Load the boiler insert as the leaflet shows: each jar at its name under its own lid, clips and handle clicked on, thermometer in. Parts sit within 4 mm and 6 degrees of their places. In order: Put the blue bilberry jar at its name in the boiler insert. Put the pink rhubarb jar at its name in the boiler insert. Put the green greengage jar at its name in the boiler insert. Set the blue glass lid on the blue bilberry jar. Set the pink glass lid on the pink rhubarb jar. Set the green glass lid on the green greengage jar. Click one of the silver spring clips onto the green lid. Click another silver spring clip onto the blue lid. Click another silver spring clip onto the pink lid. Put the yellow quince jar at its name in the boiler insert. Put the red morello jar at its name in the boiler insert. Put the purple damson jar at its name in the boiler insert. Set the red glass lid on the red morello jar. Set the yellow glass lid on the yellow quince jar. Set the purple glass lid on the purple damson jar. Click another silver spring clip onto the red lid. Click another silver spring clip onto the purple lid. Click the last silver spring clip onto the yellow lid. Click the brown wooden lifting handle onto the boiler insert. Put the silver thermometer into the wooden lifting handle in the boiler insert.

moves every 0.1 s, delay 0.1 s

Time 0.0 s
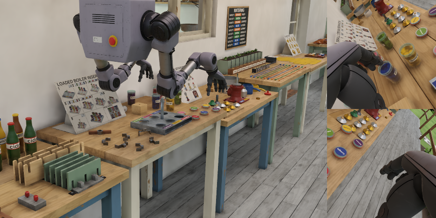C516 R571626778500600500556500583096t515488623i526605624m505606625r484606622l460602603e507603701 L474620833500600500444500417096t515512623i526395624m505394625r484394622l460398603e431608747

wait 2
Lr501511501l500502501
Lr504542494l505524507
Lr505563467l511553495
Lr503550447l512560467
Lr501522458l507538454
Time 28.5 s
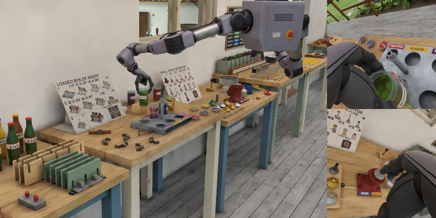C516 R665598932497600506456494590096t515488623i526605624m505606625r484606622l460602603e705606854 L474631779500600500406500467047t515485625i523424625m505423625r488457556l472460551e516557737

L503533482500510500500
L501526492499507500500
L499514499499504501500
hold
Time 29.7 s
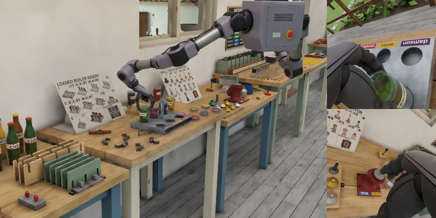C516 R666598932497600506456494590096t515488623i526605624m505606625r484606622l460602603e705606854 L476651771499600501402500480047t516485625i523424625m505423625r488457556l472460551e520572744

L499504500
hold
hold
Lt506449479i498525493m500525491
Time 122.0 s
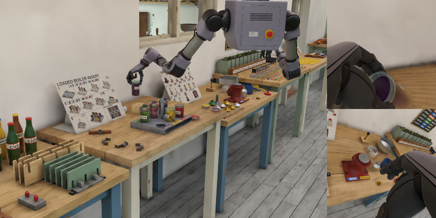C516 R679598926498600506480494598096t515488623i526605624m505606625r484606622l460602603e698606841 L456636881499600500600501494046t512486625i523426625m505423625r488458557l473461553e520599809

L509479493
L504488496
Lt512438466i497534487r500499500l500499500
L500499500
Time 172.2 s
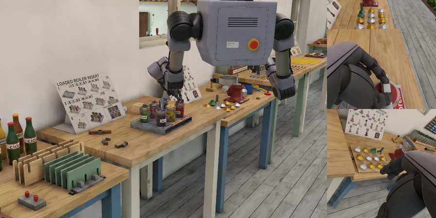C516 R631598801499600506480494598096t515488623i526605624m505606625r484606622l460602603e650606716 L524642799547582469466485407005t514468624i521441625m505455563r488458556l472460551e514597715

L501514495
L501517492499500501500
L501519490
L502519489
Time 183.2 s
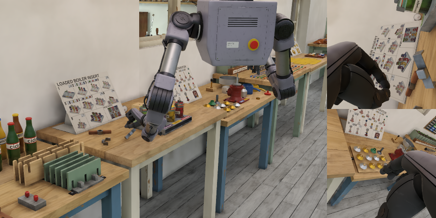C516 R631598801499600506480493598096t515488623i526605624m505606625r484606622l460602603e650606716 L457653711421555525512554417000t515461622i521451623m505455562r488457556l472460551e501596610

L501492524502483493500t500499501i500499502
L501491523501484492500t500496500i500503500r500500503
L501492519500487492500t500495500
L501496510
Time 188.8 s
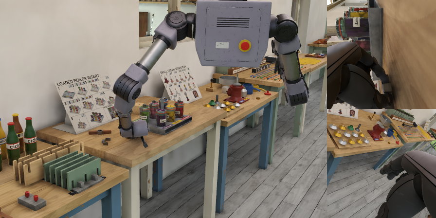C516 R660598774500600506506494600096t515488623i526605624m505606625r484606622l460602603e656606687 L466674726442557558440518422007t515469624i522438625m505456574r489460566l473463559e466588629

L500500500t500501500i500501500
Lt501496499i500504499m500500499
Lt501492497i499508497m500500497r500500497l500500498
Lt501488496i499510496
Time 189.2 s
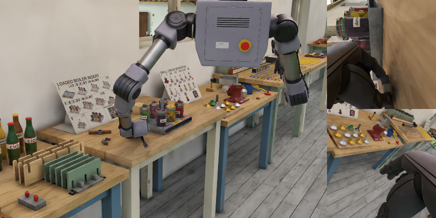C516 R660598774500600506506494600096t515488623i526605624m505606625r484606622l460602603e656606687 L466674726442557558440518422006t515468624i522439625m505456574r489460566l473463559e466588629

Lm500500497r500500497l500500497
L500501500i499510497m500500497r500500497
L500500500t502490498m500500497l500500498
L500494500m500500497r500500497l500500498
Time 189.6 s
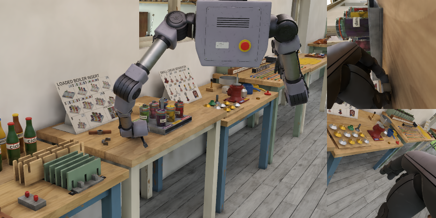C516 R660598774500600506506494600096t515488623i526605624m505606625r484606622l460602603e656606687 L466674726442557558440518422004t514467624i522440625m505456569r489460561l473463556e466588629

L500489500501499500500m500500497r500499497l500500498
L500485501505494498500
L502482502508489495500m500500497r500499498l500499498
L503482503509486494500
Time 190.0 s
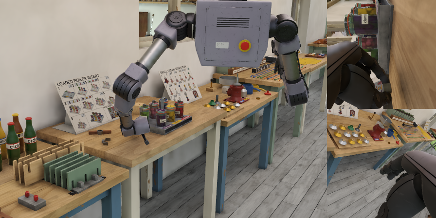C516 R660598774500600506506494600096t515488623i526605624m505606625r484606622l460602603e656606687 L466668726440556557447525419004t514467624i522440625m505456566r488459558l473462554e467587626

L503481506509484494500t503490497m500499497r500499498l500499498
L504482508508483494500
L504482510506484493500
L505483512504485492500r500499499l500499499
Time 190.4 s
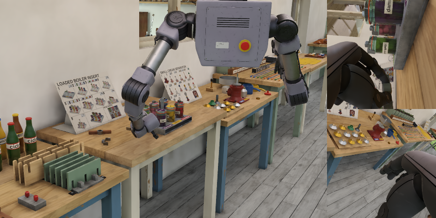C516 R660598774500600506507494600096t515488623i526605624m505606625r484606622l460602603e656606687 L467661728433556549468538413004t515467624i522440625m505455563r488458556l473461552e475591623

L505483514503484491500
L506484515502484490500
L506484517500485489500
L506485518498487488500
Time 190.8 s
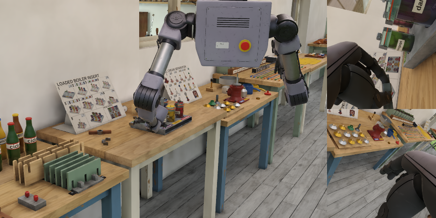C516 R660598774500600506507494600096t515488623i526605624m505606625r484606622l460602603e656606687 L469654734432565535496543410004t515467624i522440625m505455563r488457555l472460551e486597623

L506487518497488488500
L505489516496490488500
L506489515495492487500
L507488515494493486500
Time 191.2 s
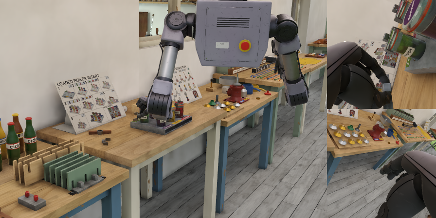C516 R660598774500600507507493600096t515488623i526605624m505606625r484606622l460602603e656606687 L472648742444580519521536409004t515467624i522440625m505455563r488457555l472460551e500605631

L508488515493495485500
L508488514492497484500
L508488513491499484500
L509489512492501484500
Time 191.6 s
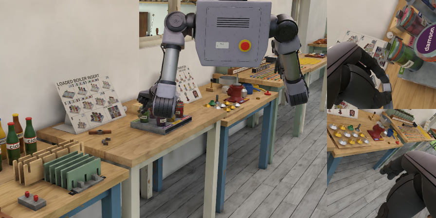C516 R660598774500600506506494600096t515488623i526605624m505606625r484606622l460602603e656606687 L476643748464593506532518407004t515467624i522440625m505455563r488457555l472460551e502610641

L510489512492502484500
L510490510492503483500
L510490509493505483500
L510491507493507484500
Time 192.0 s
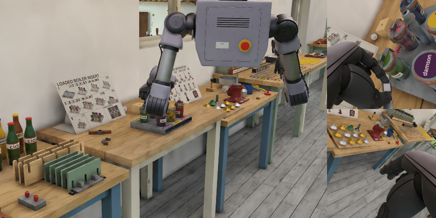C516 R660598774500600506506494600096t515488623i526605624m505606625r484606622l460602603e656606687 L481640751485599497530502405004t515467624i522440625m505455563r488457555l472460551e495611649

L510491507494508484500
L510491507495508484500
L509492506495509484500
L510493506496510484500
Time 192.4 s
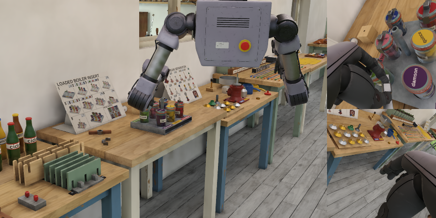C516 R660598774500600506506494600096t515488623i526605624m505606625r484606622l460602603e656606687 L487636754508599489517487402004t515467624i522440625m505455563r488457555l472460551e477606656

L510494506497511485500
L510495506498511485500
L510496506498511485500
L510498506499512484500
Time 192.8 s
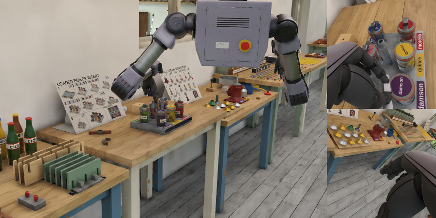C516 R660598774500600506506494600096t515488623i526605624m505606625r484606622l460602603e656606687 L493633756529594480494481402004t515467624i522440625m505455563r488457555l472460551e456593663

L510501507500512485500
L508505506500512485500
L507509505500512486500
L503509503501510488500
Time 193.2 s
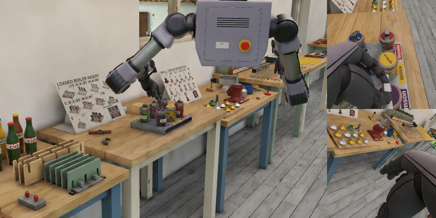C516 R660598774500600506507494600096t515488623i526605624m505606625r484606622l460602603e656606687 L497634758542586473474483405004t515467624i522440625m505455563r488457555l472460551e453590667

L501508501501507491500
L500504501501504496500
hold
hold
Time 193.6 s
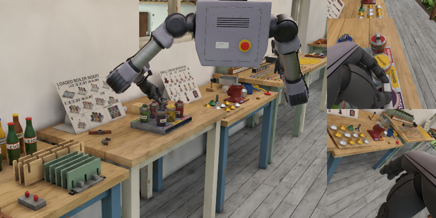C516 R660598774500600506506494600096t515488623i526605624m505606625r484606622l460602603e656606687 L498636759548582470463488408004t515467624i522440625m505455563r488457555l472460551e453590670

hold
L499505498500498498500
L498509497500496497500
L498514497500497498500
L500516499
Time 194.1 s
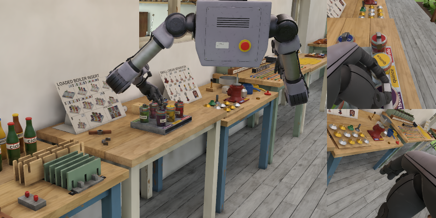C516 R660598774500600506506494600096t515488623i526605624m505606625r484606622l460602603e656606687 L497639758551581471466488407004t515467624i522440625m505455563r488457555l472460551e454590668

L501516499
L500514498
L500512497
L501514495499500501500
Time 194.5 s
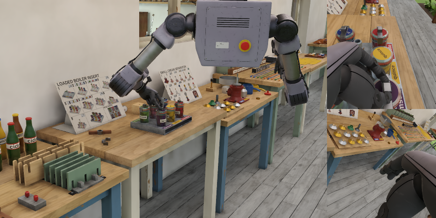C516 R660598774500600507507493600096t515488623i526605624m505606625r484606622l460602603e656606687 L497644758552581472466489406005t516467624i522440625m505455563r488457555l472460551e457593668

L501516493
hold
L501512494
L501507495
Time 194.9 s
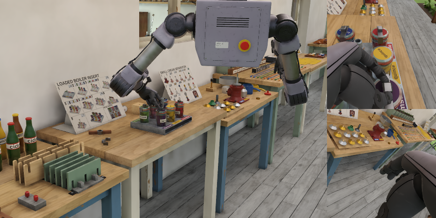C516 R659598774500600507507493600096t515488623i526605624m505606625r484606622l460602603e656606687 L497644758552581472466489407005t516468624i522440625m505455563r488457555l472460551e457594668

L500499497
L500493499
L500492500500500500500
hold
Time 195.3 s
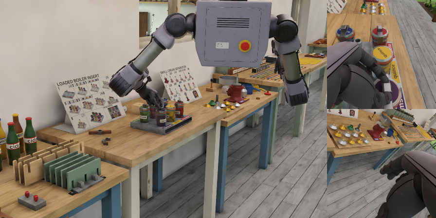C516 R660599774500600506506494600096t515488623i526605624m505606625r484606622l460602603e656607687 L497643758551581471467488407005t515467624i522439625m505455563r488457555l472460551e456593668

hold
hold
hold
hold
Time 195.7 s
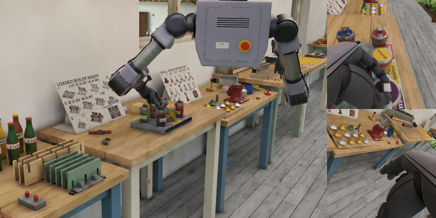C516 R660598774500600506506494600096t515488623i526605624m505606625r484606622l460602603e656606687 L497642758551581471466488407005t514467624i522439626m505455563r488457555l472460551e455592668

hold
hold
hold
hold
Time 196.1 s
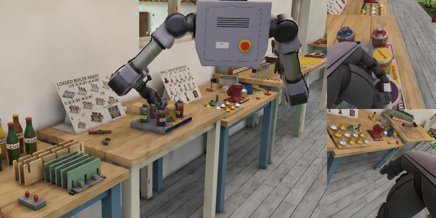C516 R660598774500600506506494600096t515488623i526605624m505606625r484606622l460602603e656606687 L497642758551581471466488407005t514467624i522439626m505455563r488457555l472460551e455592668

L500500501500497499500
L499501502499496499500
L499503500499497500500t504490497i499511496l500499500
L500505500
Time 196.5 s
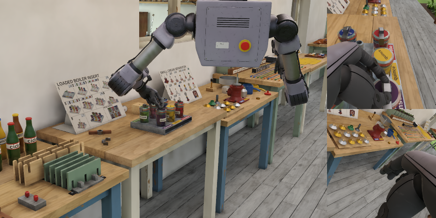C516 R660598774500600506506494600096t515488623i526605624m505606625r484606622l460602603e656606687 L497643758553580472469488406005t514467624i522439626m505455563r488457555l472460551e455592668

hold
L499500500
hold
hold
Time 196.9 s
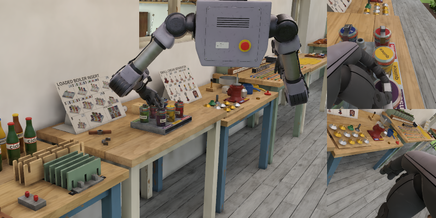C516 R660598774500600506506494600096t515488623i526605624m505606625r484606622l460602603e656606687 L497644758553580473471488405005t516467624i522440625m505455563r488457555l472460551e456593667

Lt502492498i499508497
Lt501497499i500503499
L500499500t500501500i500499500
L500498500
L501493500t500501500
L498487500t500501500i500499500
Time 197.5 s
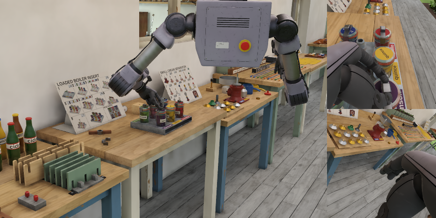C516 R660598774500600506506494600096t515488623i526605624m505606625r484606622l460602603e656606687 L497642758553580473471488405007t515468624i522438626m505455563r488457555l472460551e455592667

L486478498t500503500i500497500
L473474496t500507500i501493500m500501505r500502504l500502504
L461485495t500507500m500501506r500501505l500501504
L455501495500500499500m500500506r500500506l500501504
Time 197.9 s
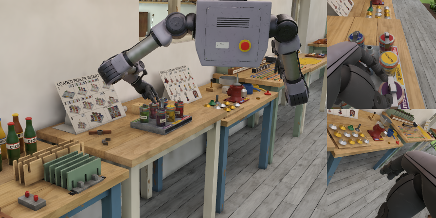C516 R660598774500600506506494600096t515488623i526605624m505606625r484606622l460602603e656606687 L489634757553581473470488405013t515473624i522433626m505456565r488458557l472461553e444580668

L454512494m500500506r500501506l500501504
L452516493500499500500m500500505l500501504
L453519490500496500500r500501504l500501503
L455520486500493500500m500500502
